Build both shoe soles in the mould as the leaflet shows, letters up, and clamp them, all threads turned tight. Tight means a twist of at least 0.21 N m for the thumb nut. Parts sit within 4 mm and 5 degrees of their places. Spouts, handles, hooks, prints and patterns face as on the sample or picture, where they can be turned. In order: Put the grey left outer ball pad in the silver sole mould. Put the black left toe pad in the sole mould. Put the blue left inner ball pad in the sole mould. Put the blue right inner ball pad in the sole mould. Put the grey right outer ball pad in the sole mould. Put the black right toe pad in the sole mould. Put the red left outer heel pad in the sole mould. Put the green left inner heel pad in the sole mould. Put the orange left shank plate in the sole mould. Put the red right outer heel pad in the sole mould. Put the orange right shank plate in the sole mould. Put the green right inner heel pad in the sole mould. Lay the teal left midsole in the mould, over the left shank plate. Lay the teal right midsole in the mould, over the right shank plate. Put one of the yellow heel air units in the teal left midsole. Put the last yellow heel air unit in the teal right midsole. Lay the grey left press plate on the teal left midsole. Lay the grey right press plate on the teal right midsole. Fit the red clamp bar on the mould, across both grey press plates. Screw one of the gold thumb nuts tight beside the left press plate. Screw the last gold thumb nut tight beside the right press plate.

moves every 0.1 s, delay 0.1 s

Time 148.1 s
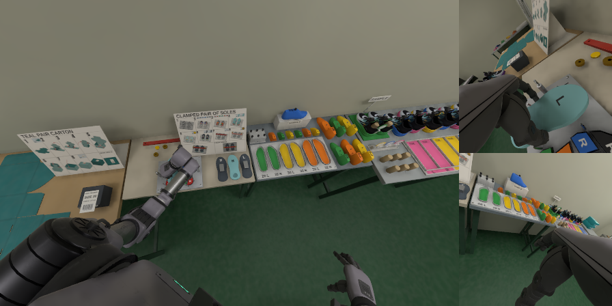C564 R597674214500600500553500585096t515488623i526605624m505606625r484606622l460602603e577601115 L415712323499600500597501524038t513491624i523422626m505455563r488457556l472460551e417650252 E532564

L490507499
L497504500
L500501500
hold
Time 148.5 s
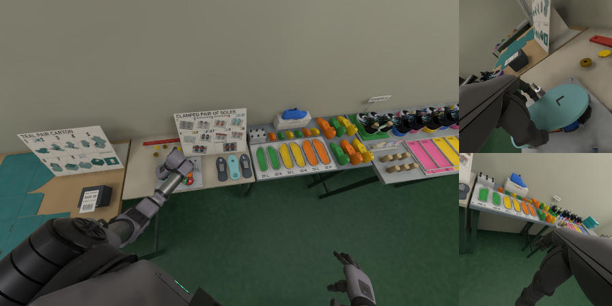C564 R597674214500600500553500585096t515488623i526605624m505606625r484606622l460602603e577601115 L407718322499600500597501525038t513491624i523422626m505455563r488457556l472460551e413649252 E532564

hold
hold
L500503500500502499500t504482499
L499507500500505499500
L498513499500506499500
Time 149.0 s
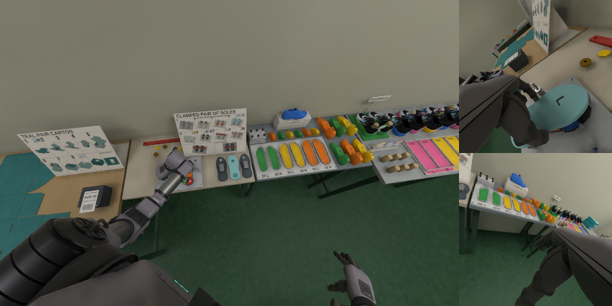C564 R597674214500600500553500585096t515488623i526605624m505606625r484606622l460602603e577601115 L408718322499600500597501524038t513491624i523422626m505455563r488457556l472460551e413649252 E532564

L499516499500505499500
L500516499
L501513500500502500500
L500510500
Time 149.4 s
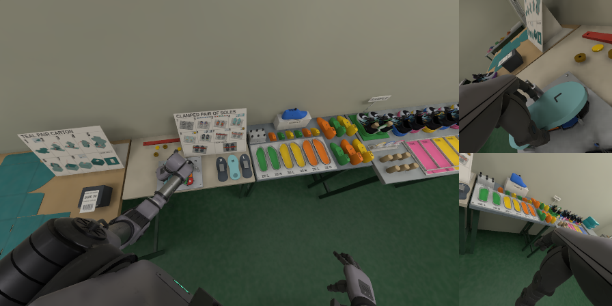C564 R597674214500600500553500585096t515488623i526605624m505606625r484606622l460602603e577601115 L407723322501600500598499518039t514492624i523421626m505455563r488457556l472460551e414649251 E532564

L500505501
L500505500
hold
hold
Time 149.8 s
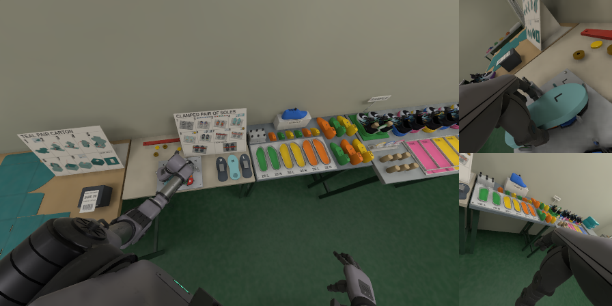C564 R597674214500600500553500585096t515488623i526605624m505606625r484606622l460602603e577601115 L407725322500600500599500517037t514491624i523422626m505455563r488457556l472460551e415650251 E532564

hold
Lt502487499i499513498
Lt501496500i500505500
Lt500501500i500499500
hold
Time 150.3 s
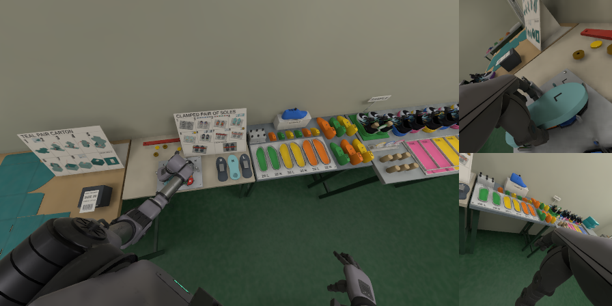C564 R597674214500600500553500585096t515488623i526605624m505606625r484606622l460602603e577601115 L407725322500600500599500517037t514490624i523421626m505455563r488457556l472460551e415650251 E532564

Lt500501500
Lt500501500i500500499
Lt500503500i500498500
Lt500505500i500496500
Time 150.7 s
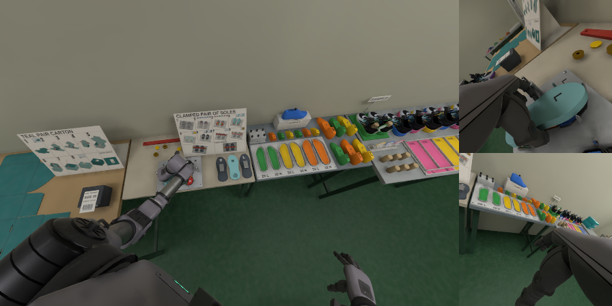C564 R597674214500600500553500585096t515488623i526605624m505606625r484606622l460602603e577601115 L407726322500600500599500517041t513493624i524419625m505455563r488457556l472460551e415650251 E532564

Lt500503500
Lt500501500i500497500m500501502r500501501l500501501
L500499500t501498500i500497500m500501505r500501505l500501504
L500495500i500498500m500500506r500501505l501502505
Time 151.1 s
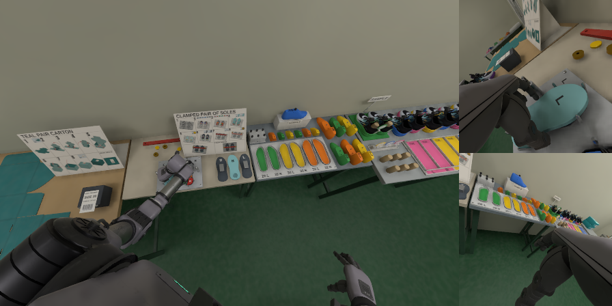C564 R597674214500600500553500585096t515488623i526605624m505606625r484606622l460602603e577601115 L407726322500600500599500517046t513496624i524415625m505455564r488458557l472461551e415650251 E532564

L501489500500501500500m500500506r500501505l501502505
L506479501500505500500t501499500m500500505r500501505l500501505
L513471501500511500500m500501505r500501504
L524468502500520500500r500501503
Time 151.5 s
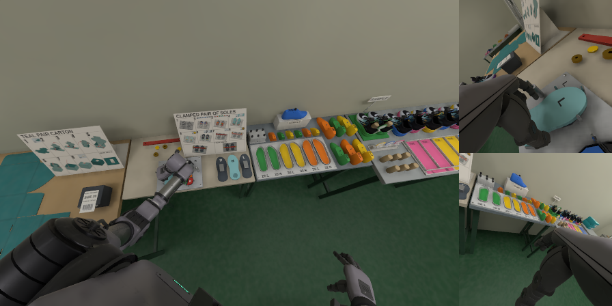C564 R597674214500600500553500585096t515488623i526605624m505606625r484606622l460602603e577601115 L408721322500600500599500514045t514494624i524413625m505456571r489459563l473463557e413649250 E532564

L535470502500529500500l500500501
L544477502500536500500
L548484503500539500500
L550491503500541500500
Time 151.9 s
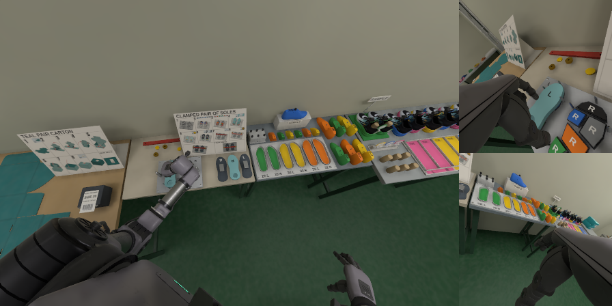C564 R597674214500600500553500585096t515488623i526605624m505606625r484606622l460602603e577601115 L421709323500600500598500478044t515494624i524413625m505456574r489460566l473462559e416651241 E532564

L551495504500543500500
L552499504501543500500
L552500503501543500500
L552502503500543499500
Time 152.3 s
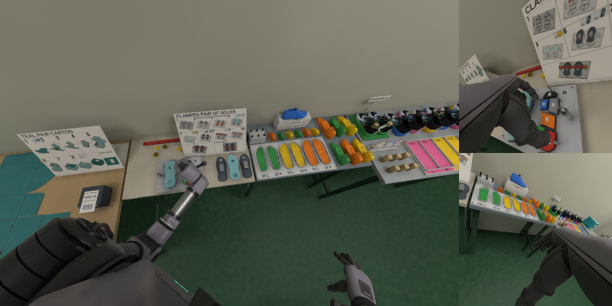C564 R597674214500600500553500585096t515488623i526605624m505606625r484606622l460602603e577601115 L441706325499600500569500428044t515494624i524413625m505456574r489460566l473462559e426653231 E532564

L552505504500543499500
L551510504500542499500
L550516503500541499500
L548522503500540499500
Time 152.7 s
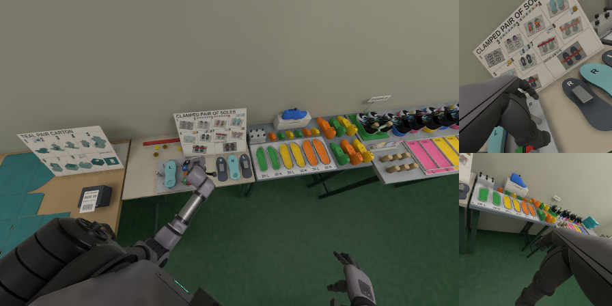C564 R597674214500600500553500585096t515488623i526605624m505606625r484606622l460602603e577601115 L464709326499600500509500400044t515494624i524413625m505456574r489460566l473462559e434653227 E532564

L543524504501536498500
L533520503501528498500
L523514502500519499500
L512508500500510499500
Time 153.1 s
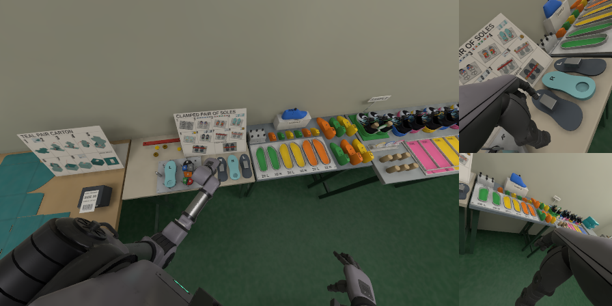C564 R597674214500600500553500585096t515488623i526605624m505606625r484606622l460602603e577601115 L480717327500600501465501406044t515494624i524413625m505456574r489460566l473462559e439653231 E532564

L504503500
hold
hold
hold
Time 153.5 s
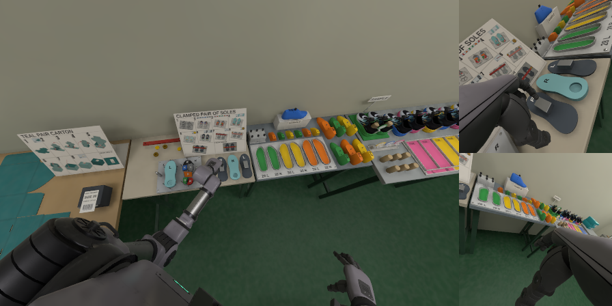C564 R597674214500600500553500585096t515488623i526605624m505606625r484606622l460602603e577601115 L482719328500600501460501409044t515494624i524413625m505456574r489460566l473462559e440653233 E532564

hold
hold
hold
L500501500
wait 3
B500505496
B499517485
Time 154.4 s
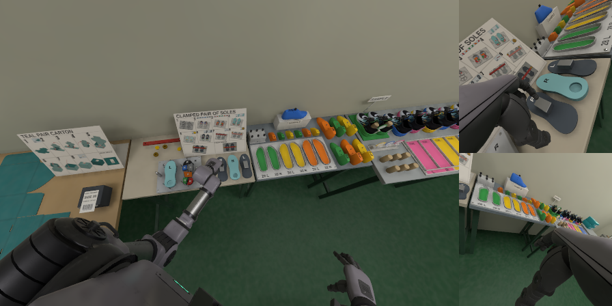C564 R597674214500600500553500585096t515488623i526605624m505606625r484606622l460602603e577601115 L482719327500600501460501408044t515494624i524413625m505456574r489460566l473462559e440653233 E532564

B500533469
B500547457
B501553451
B501551453
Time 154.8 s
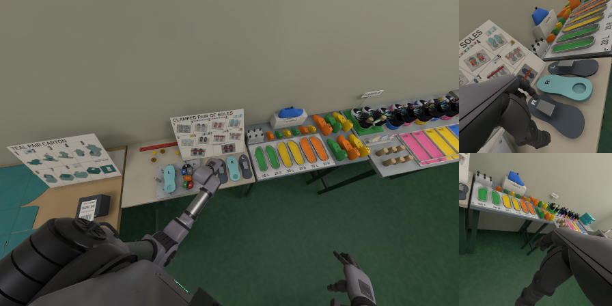C564 R596675216500600500553500585096t515488623i526605624m505606625r484606622l460602603e572602117 L481720330500600501460501408044t515494624i524413625m505456574r489460566l473462559e437654237 E532564

B501538464
L503500499 B500522479
hold
L503500498499500500500
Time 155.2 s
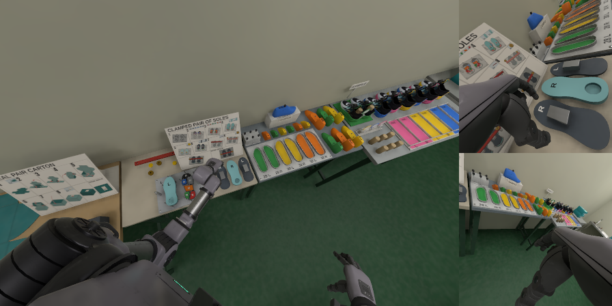C564 R597675213500600500553500585096t515488623i526605624m505606625r484606622l460602603e578602114 L483720328500600501459501409044t515494624i524413625m505456574r489460566l473462559e442654233 E532564

L502500499
hold
hold
hold
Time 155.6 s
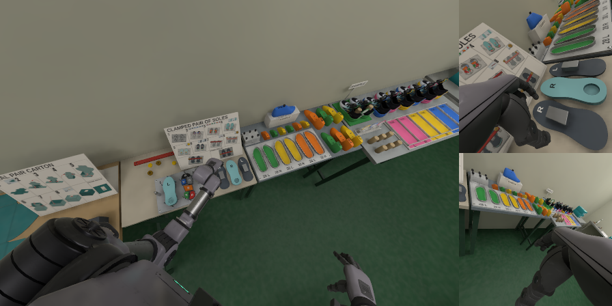C564 R598675213500600500553500585096t515488623i526605624m505606625r484606622l460602603e579602114 L483720327500600500460500408044t515494624i524413625m505456574r489460566l473462559e442654232 E532564

hold
L501500500500501500500
L508500500500507500500t500502500i500498500
L518500501500515500500
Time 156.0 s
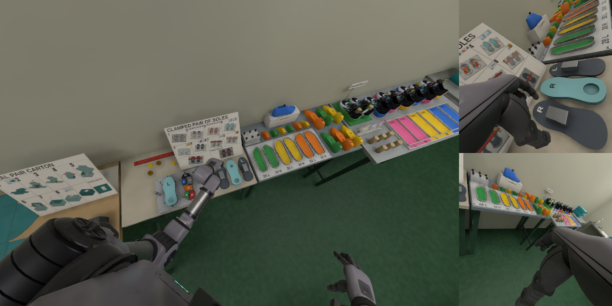C564 R598675213500600500553500585096t515488623i526605624m505606625r484606622l460602603e579602114 L484720327500600500459500409044t515494624i524413625m505456574r489460566l473462559e442654233 E532564

L534502503500527500500i500499500
L545505504500537500500
L548512505500540500500
L542519504500536499500
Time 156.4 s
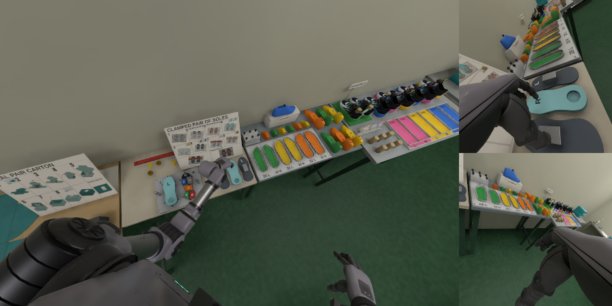C564 R598675213500600500553500585096t515488623i526605624m505606625r484606622l460602603e579602114 L498721328500600500426500433046t515496624i524412626m505456574r489460566l473462559e447654239 E532564

L528520502500524499500
L513515500500512500500
L503509499
L500504500
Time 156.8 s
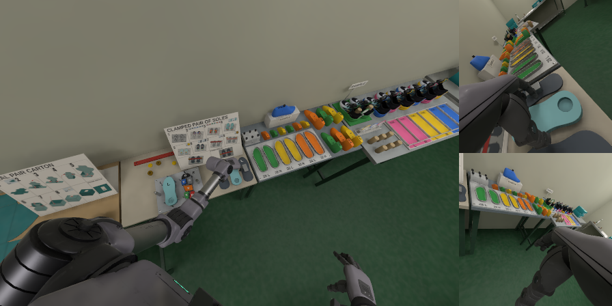C564 R598675213500600500553500585096t515488623i526605624m505606625r484606622l460602603e579602114 L508729328499600500409500458046t515496624i524412625m505456574r489460566l473462559e454652252 E532564

hold
L500501500
hold
hold
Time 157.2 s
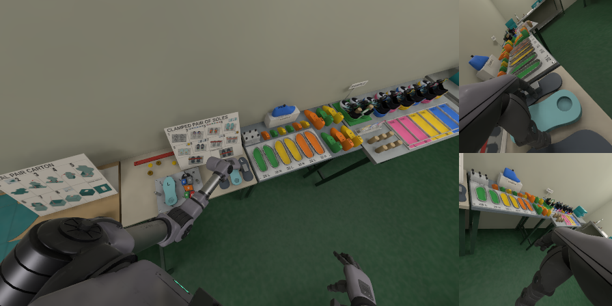C564 R598675213500600500553500585096t515488623i526605624m505606625r484606622l460602603e579602114 L508729329500600500409500458046t515496624i524412625m505456574r489460566l473462559e454651252 E532564

hold
hold
hold
L501500500
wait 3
L499507500499501499500t500499500i500502500
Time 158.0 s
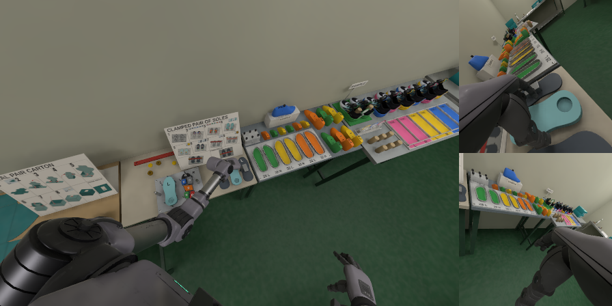C564 R598675213500600500553500585096t515488623i526605624m505606625r484606622l460602603e579602114 L508729329500600500409500458046t515496624i524412625m505456574r489460566l473462559e454651252 E532564

L499513500t500496500i499506500
L499512500
L501506500t500496500i499505500
Lt500496500i499505500
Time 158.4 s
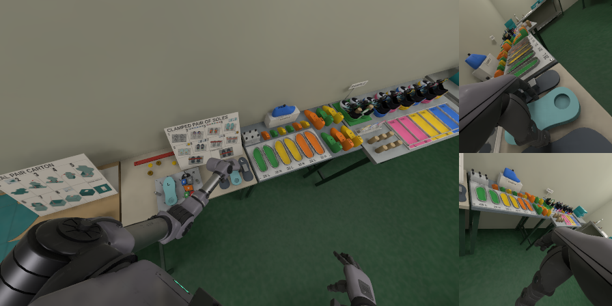C564 R598675213500600500553500585096t515488623i526605624m505606625r484606622l460602603e579602114 L508733329500600499409500458041t515493624i524417626m505456574r489460566l473462559e455651254 E532564

Li499505500
Lt501499500i500502500
Lt501492500i500508499m500500498r500500499l500500499
Lt501485499i499514498m500500497r500500497l500500497
Lt501482499i499517498m500500497
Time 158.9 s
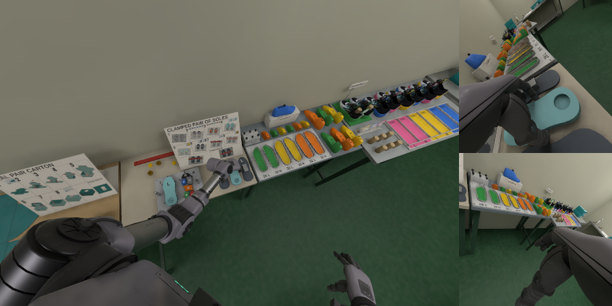C564 R598675213500600500553500585096t515488623i526605624m505606625r484606622l460602603e579602114 L508733329501600500409500458038t515491624i524420626m505456574r489460566l473462559e455651255 E532564

L500499500t501481498i498518497m500500497r500500497
L500494500m500500497r500500497l500500498
L499488499m500500497l500500498
L494478498t503482498m500500497r500500497l500500498
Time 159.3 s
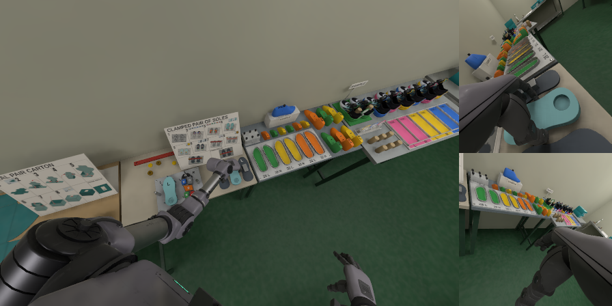C564 R598675213500600500553500585096t515488623i526605624m505606625r484606622l460602603e579602114 L508733329501600499409500458036t513490624i523421626m505456569r489460562l473462556e455651254 E532564

L487470496t504482498m500500497r500499497l500499498
L476465493
L467464490m500500497r500499498l500499498
L460467487
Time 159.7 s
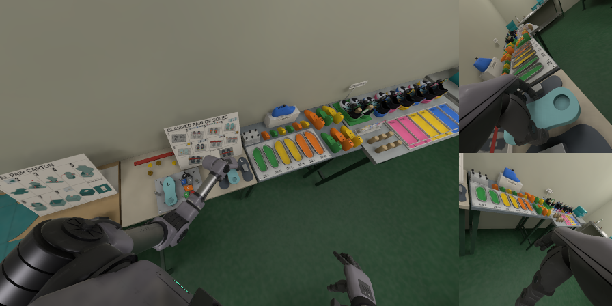C564 R598675213500600500553500585096t515488623i526605624m505606625r484606622l460602603e579602114 L505723327501600500409500458036t514490624i523421626m505456566r488460558l473462554e449653248 E532564

L457469486
L454476485m500499498r500499499l500499499
L452482485
L450490484
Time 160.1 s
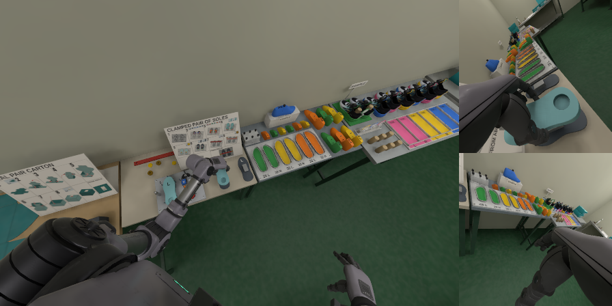C564 R598675213500600500553500585096t515488623i526605624m505606625r484606622l460602603e579602114 L486709321501600500409501458036t514490624i523421626m505456563r488459557l473461552e431654240 E532564

L451495484
L450499484
L451500484
L450501484
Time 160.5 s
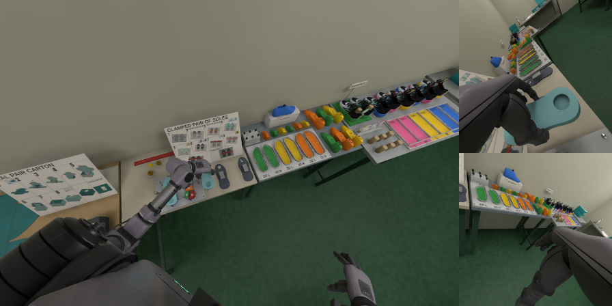C564 R598675213500600500553500585096t515488623i526605624m505606625r484606622l460602603e579602114 L466706315501600500409500458037t514490624i523421626m505455562r488458556l472460551e406648236 E532564

L452501484
L456502486
L461504488500499501500
L471509491
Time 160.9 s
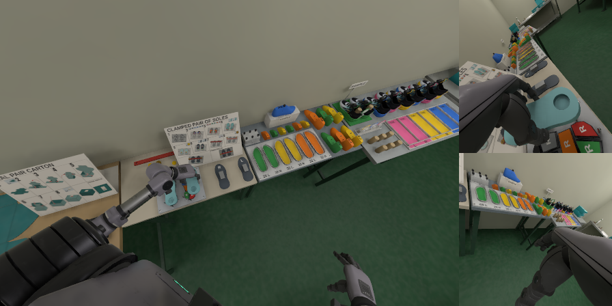C564 R598675213500600500553500585096t515488623i526605624m505606625r484606622l460602603e579602114 L447706308500600500409500458037t514490624i523421626m505455562r488458556l472460551e381633236 E532564

L481516494
L491523497
L498525500
L501521500
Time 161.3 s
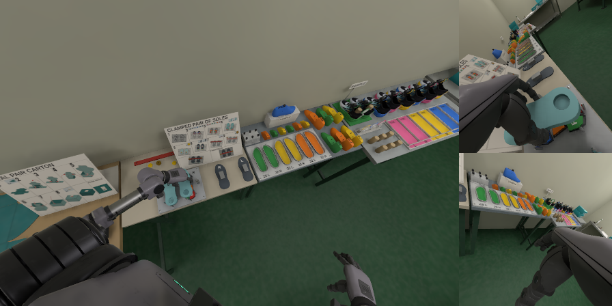C564 R598675213500600500553500585096t515488623i526605624m505606625r484606622l460602603e579602114 L438712306500600500410500457037t514490624i523421626m505455562r488458556l472460551e377629235 E532564

L500514500
L500508500
L500503500
hold
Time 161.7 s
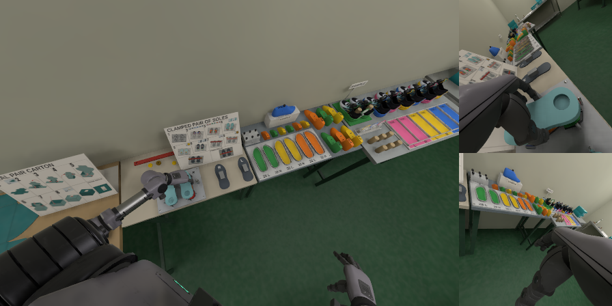C564 R598675213500600500553500585096t515488623i526605624m505606625r484606622l460602603e579602114 L438719306500600499409500457037t514490624i523421626m505455562r488458556l472460551e381633234 E532564

hold
hold
hold
L501503500
L501507500
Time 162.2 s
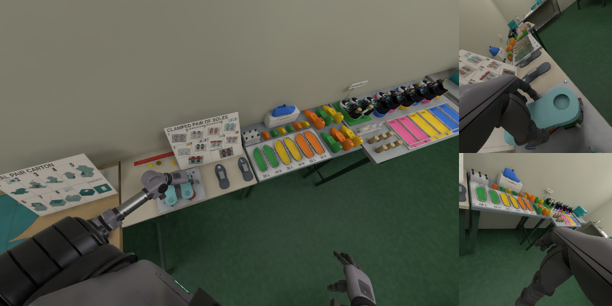C564 R598675213500600500553500585096t515488623i526605624m505606625r484606622l460602603e579602114 L438719306500600500409499458037t514490624i523421626m505455562r488458556l472460551e381633234 E532564

L502513500500500499500
L501517500
L501515500
L500511500
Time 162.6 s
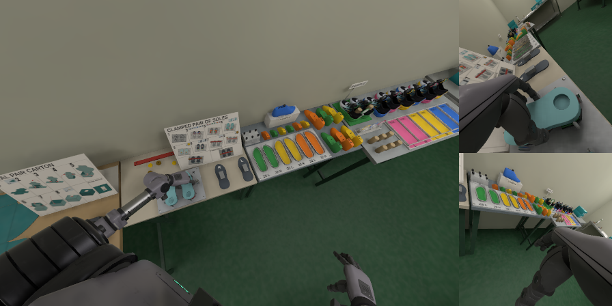C564 R598675213500600500553500585096t515488623i526605624m505606625r484606622l460602603e579602114 L439725306501600500409500458037t514490624i523421626m505455562r488458556l472460551e385636234 E532564

L500506500
L500504500
hold
hold
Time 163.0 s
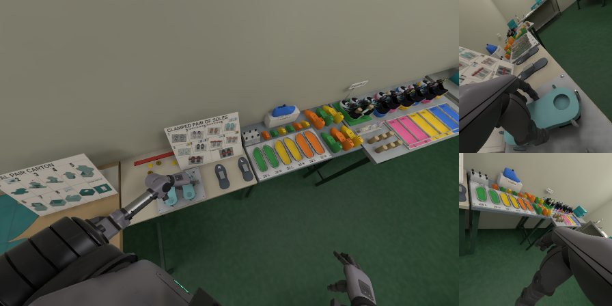C564 R598675213500600500553500585096t515488623i526605624m505606625r484606622l460602603e579602114 L439727306500600500409500458037t514490624i523421626m505455562r488458556l472460551e387638234 E532564

hold
hold
L500501500
L500502499
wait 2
Lt501491500i499509499
Lt501500500i500501500
Lt500501500i500499500
hold
Lt500501500i500499500
Li500499500
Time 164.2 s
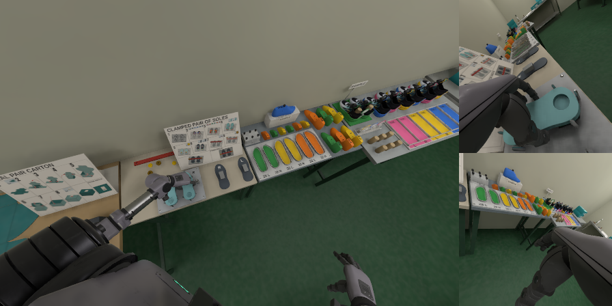C564 R598675213500600500553500585096t515488623i526605624m505606625r484606622l460602603e579602114 L439727305500600500409500458040t514492624i524419626m505455562r488458556l472460551e387638234 E532564

Lt500504500i500496500
hold
Lt500502500i500496500m500501503r500501502l500501502
Lt500499500m500502507r500501505l500501504
L500497500t501499500m500502507r500502506l500502505
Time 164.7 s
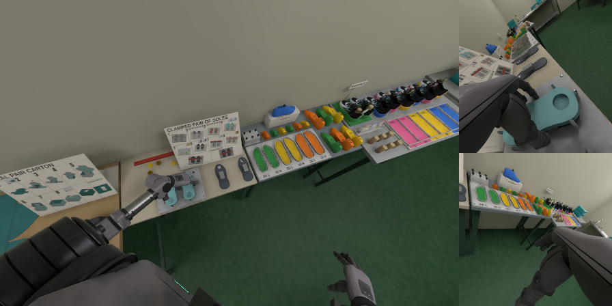C564 R598675213500600500553500585096t515488623i526605624m505606625r484606622l460602603e579602114 L439728305500600500409500458045t514495624i524414626m505456564r488459557l473461553e387638234 E532564

L500492500m500500506r500501506l500501505
L499484500m500499505r500501505l500501504
L499475501500499500500m500499504
L492473504500492500500r500500502
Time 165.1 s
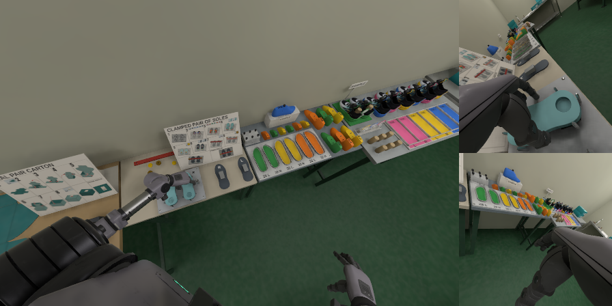C564 R598675213500600500553500585096t515488623i526605624m505606625r484606622l460602603e579602114 L439723305500600500409500457044t515494624i524414626m505457572r489460565l473463559e385636234 E532564

L483478509500482500500
L472487514500471500500m500500501
L465494518500463500500
L468499517500465500500
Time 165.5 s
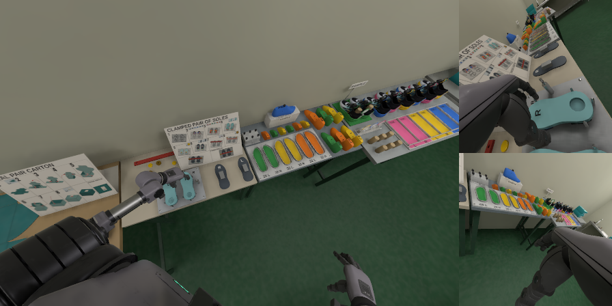C564 R598675213500600500553500585096t515488623i526605624m505606625r484606622l460602603e579602114 L432715309500600499422500438044t515494624i524414626m505456574r489460566l473463559e377629233 E532564

L476501513501474500500
L486501507501485501500
hold
L498501501
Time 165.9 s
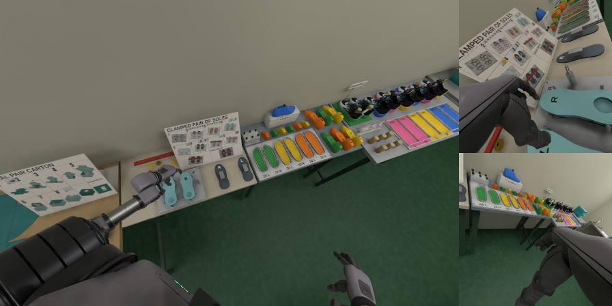C564 R598675213500600500553500585096t515488623i526605624m505606625r484606622l460602603e579602114 L422715314500600499451500413044t515494624i524414626m505456574r489460566l473463559e376628230 E532564

hold
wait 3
Lt500502501i500497501
Lt500507501i501491501
Lt500513500i501486500
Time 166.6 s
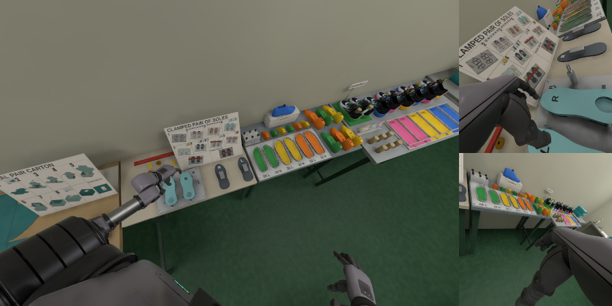C564 R598675213500600500553500585096t515488623i526605624m505606625r484606622l460602603e579602114 L421715314500600500451500413047t515496625i524411626m505456574r489460566l473463559e377628230 E532564

Lt500515498i501486498
Li501491498
hold
hold
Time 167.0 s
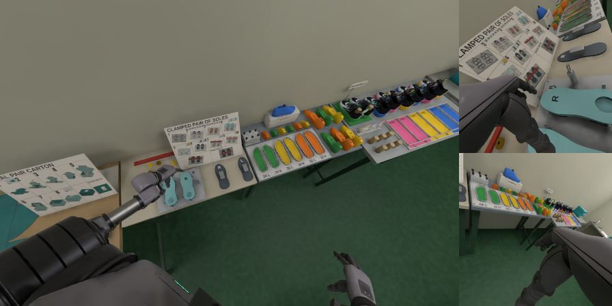C564 R598675213500600500553500585096t515488623i526605624m505606625r484606622l460602603e579602114 L421715314500600500451500413069t515510624i526397625m505456574r489460566l473463559e377628230 E532564

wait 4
L494500502500494500500t500493501i499506501
L487500506500486500500t500490501i499509501
L476500512500475500500t500488501i499511501
L467500517500465500500t500489498i499510499
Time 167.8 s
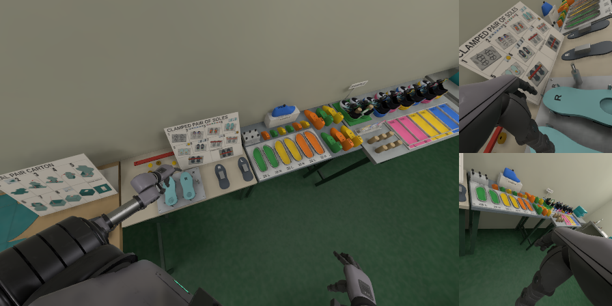C564 R598675213500600500553500585096t515488623i526605624m505606625r484606622l460602603e579602114 L419715315500600499459500409062t515506624i525401626m505456574r489460566l473463559e376628230 E532564

L461500520500459500500t500489493i499510495
L458500522501455500500t500489488i499510490
L456500523501454501500t500490486i499510487
L455500523501453501500t500490490i499509489
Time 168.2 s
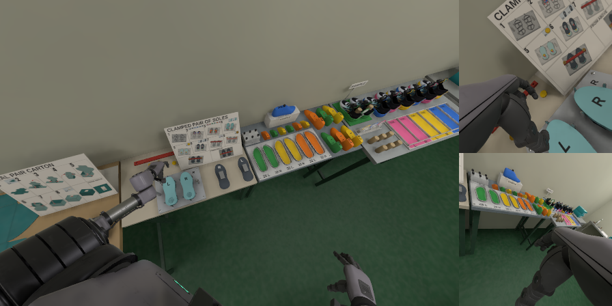C564 R598675213500600500553500585096t515488623i526605624m505606625r484606622l460602603e579602114 L404715323501600499512499401039t515491618i524416621m505456574r489460566l473463559e376628233 E532564

L455500523500453501500t500496495i500504493
L457502522500454501500t500496499i500504498
L456507523499453501500t500497500i500500499
L458514522499455501500t501494499i500503499m500500499r500500499
